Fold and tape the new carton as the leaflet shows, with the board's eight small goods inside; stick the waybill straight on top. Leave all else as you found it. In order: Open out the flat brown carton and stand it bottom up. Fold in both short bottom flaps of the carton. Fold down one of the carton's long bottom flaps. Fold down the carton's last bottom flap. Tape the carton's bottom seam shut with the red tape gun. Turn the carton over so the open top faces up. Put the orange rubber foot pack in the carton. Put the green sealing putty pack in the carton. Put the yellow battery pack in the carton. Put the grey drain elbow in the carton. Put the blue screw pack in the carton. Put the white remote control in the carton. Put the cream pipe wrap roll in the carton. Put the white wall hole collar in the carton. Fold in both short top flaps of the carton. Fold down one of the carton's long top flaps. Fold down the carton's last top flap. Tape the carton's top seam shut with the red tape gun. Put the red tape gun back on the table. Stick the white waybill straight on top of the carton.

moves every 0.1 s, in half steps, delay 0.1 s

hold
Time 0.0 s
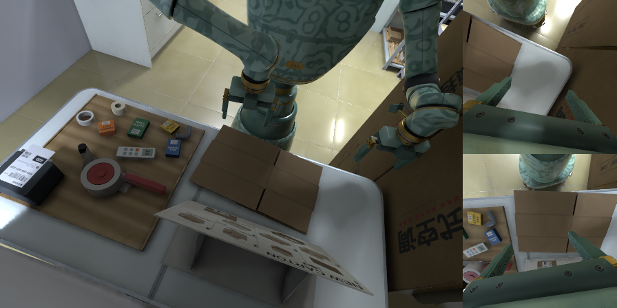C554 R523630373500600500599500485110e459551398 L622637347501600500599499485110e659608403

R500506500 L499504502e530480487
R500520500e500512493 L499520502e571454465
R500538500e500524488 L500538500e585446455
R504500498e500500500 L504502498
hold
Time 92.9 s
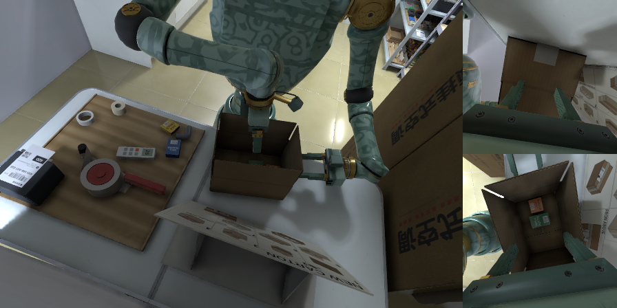C554 R527628359516599499489500401091e450574387 L571658354403521511489500401060e628635420

R358496516506516513500
R356508522506516516500
R366522536506518516497
R382544556507520519496e430510562
R397564576508522520500
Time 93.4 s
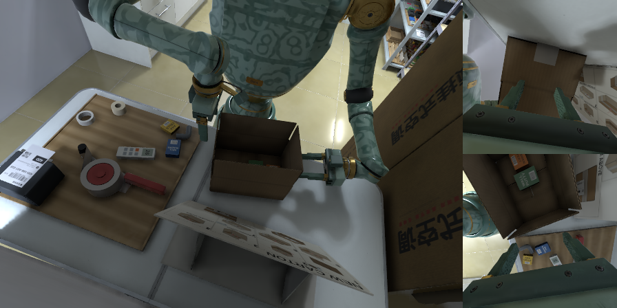C554 R492631367503600501474502404087e427571402 L570658354403521511489500401060e628635420

R410578589509524523497
R416584595509526523500
R417586596509526523497
R423580591508522520500
R433568580507520519497
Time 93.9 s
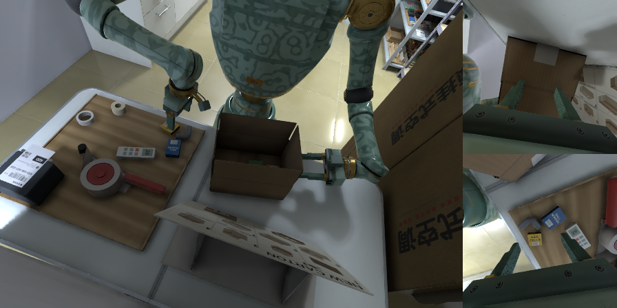C554 R469653390485598510453502412081e416578418 L570658354403521511489500401060e628635420

R449552562506516516500
R466534540505510511497
R481518521
R492506509501502503497
hold
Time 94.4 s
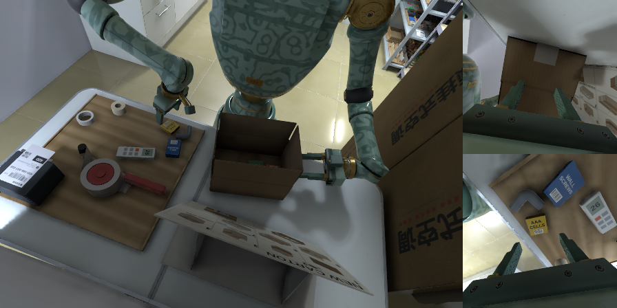C554 R461661400478597514446500416072e413581424 L570658354403521511489500401060e628635420

hold
hold
R501512503
R499526504
R499540504500502500497
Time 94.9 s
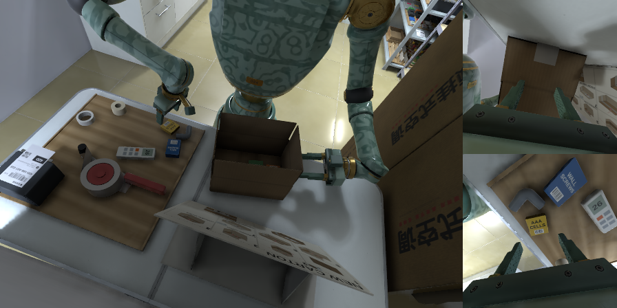C554 R461664400478597514446500416072e413583424 L570658354403521511489500401060e628635420

R499548504500502500496
R501546503500502500497
R500538500498500499500
R500526500498500499497
R499518502
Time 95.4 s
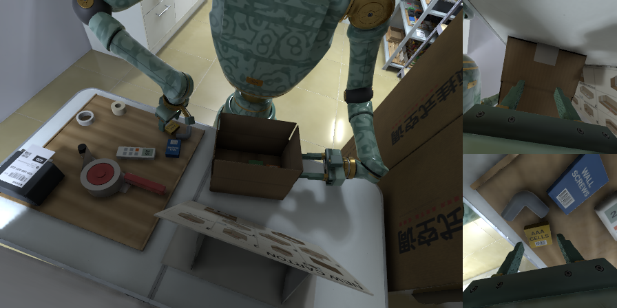C554 R461674401478597514445500417063e415589424 L570658354403521511489500401060e628635420

R499510502500500500497
R500504500
R501502498500500500497
R500500500
R500498500500500500497
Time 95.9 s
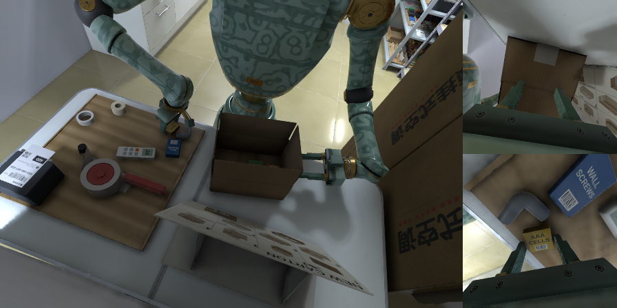C554 R461676401478597515445500417057e416590424 L570658354403521511489500401060e628635420

hold
R502500501500500500497
hold
R500500500500500500497
hold
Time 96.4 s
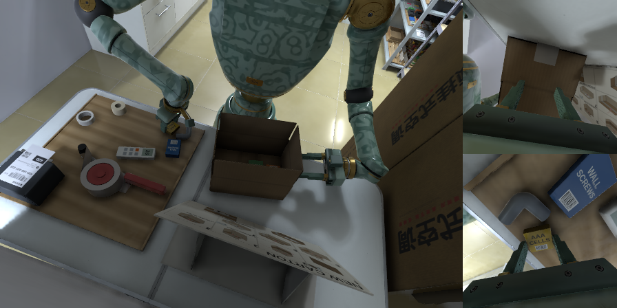C554 R461676401478597515445500417048e416590424 L570658354403521511489500401060e628635420

R500498500500500500497
hold
hold
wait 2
R499488502
R500472500
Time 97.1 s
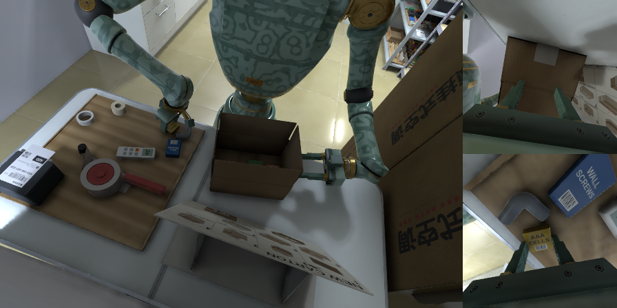C554 R461675401478597515445500417047e415589424 L570658354403521511489500401060e628635420

R503448499
R505428496500498500500
R517414478500492500500
R533410457500486500500
R550410432500478500500
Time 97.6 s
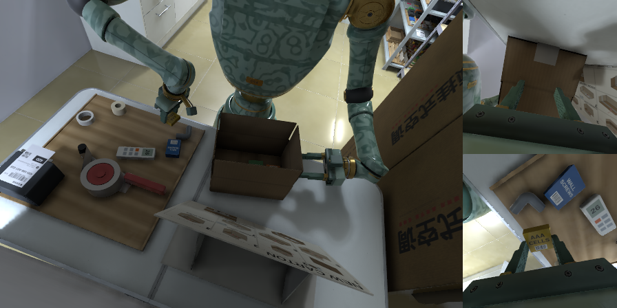C554 R464657396478597513449500414047e415579419 L570658354403521511489500401060e628635420

R563410412500472500500
R571412403502470501500
R574412403502470501500
R576416406500470500500
R579424416498470499500
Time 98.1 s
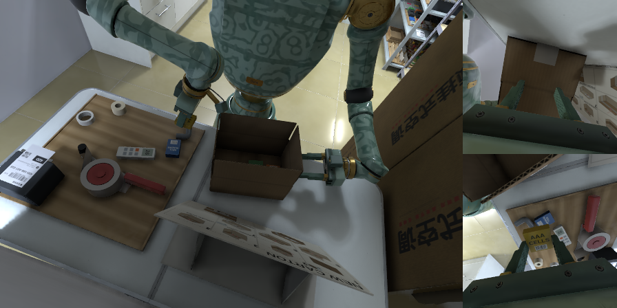C554 R483634372475597507474501404047e432565397 L570658354403521511489500401060e628635420

R596442434498474499500
R614462451500480500500e603484441
R616496469499484502500
R604532485497488501500
R568572495
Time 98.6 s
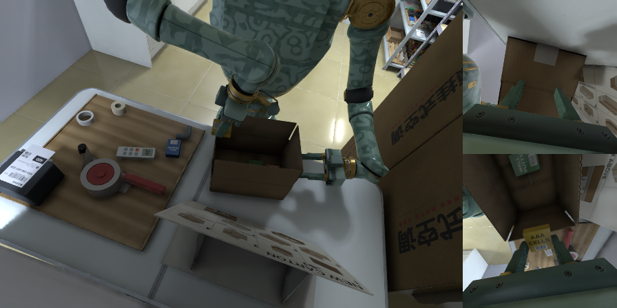C554 R510628360473596503491500400047e457562384 L571658354403521511489500401060e628635420

R533602498
R507622500
R499628502e511590509
R493622503
R489612502
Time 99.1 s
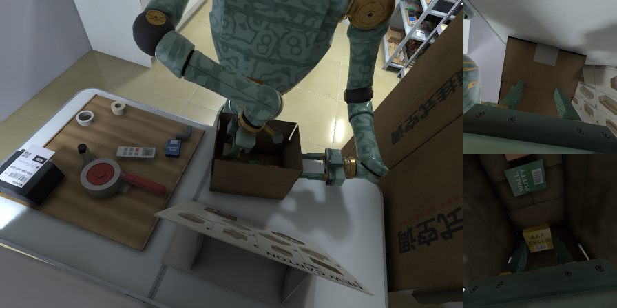C554 R515657360474596502492500400047e465581384 L570658354403521511489500401060e628635420

R486594503
R485576505
R488552504
R494532501
R497514501500498500500
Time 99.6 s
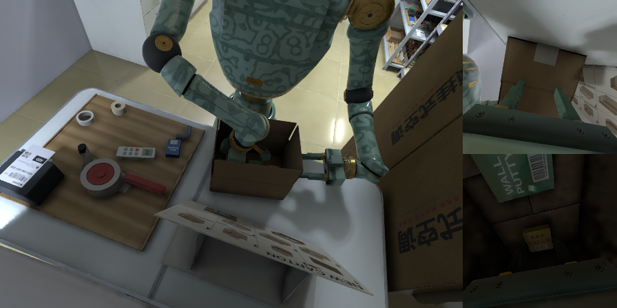C554 R512675360474597502492500400047e466592387 L570658354403521511489500401060e628635420

hold
hold
hold
hold
R502500501500500500513
hold
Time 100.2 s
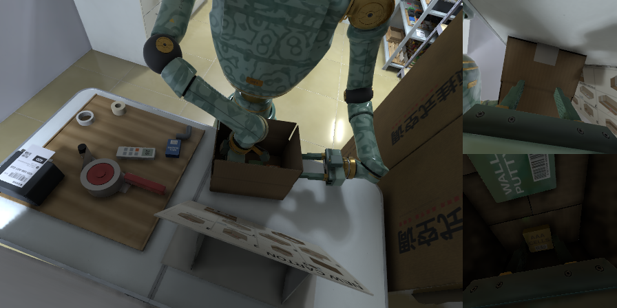C554 R512676360474597502493500400047e466592387 L570658354403521511489500401060e628635420

hold
hold
R499496502
R500488500
R503476499
R504452501
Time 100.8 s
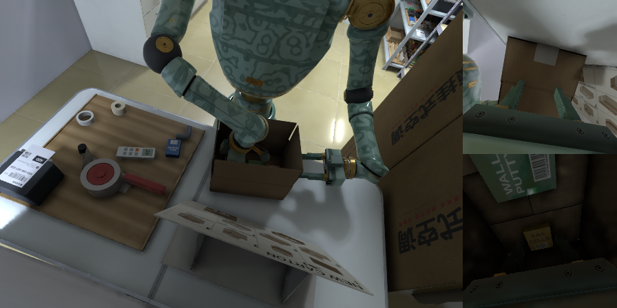C554 R512674360474597502493500400060e466591387 L570658354403521511489500401060e628635420

R507426500
R507396500500502500500e483440486
R506372502e483426486
R504360501e483414489
R501362503502502501500
